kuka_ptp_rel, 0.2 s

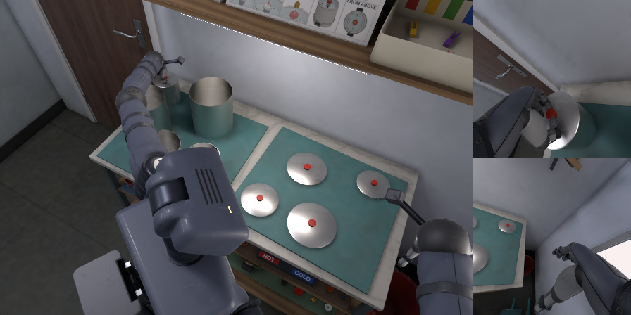R joints -12 137 33 114 110 -57 50, 487 -233 436, 0 0 -100, 100 0 0, 96, tips 15 -12 123, 21 106 124, 4 106 125, -13 107 122, -28 104 102. L joints 60 85 -81 34 91 -39 25, 330 910 129, 1 5 -100, -36 -93 -5, 7, tips 18 -32 106, 18 -62 108, 7 -45 63, -10 -43 56, -22 -42 51. Torso joints 730. Base. Camera 8 -252 1113, 31 51 -80, 86 -51 1

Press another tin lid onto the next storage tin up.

R: PTP_REL {A1 -0.10, A2 0.12, A3 0.05, A4 -0.05, A5 0.01, A6 0.04, A7 0.05}
L: PTP_REL {A1 1.13, A2 0.53, A3 0.88, A4 0.62, A5 -1.62, A6 -1.34, A7 0.11}
L: GRIP(0.0)
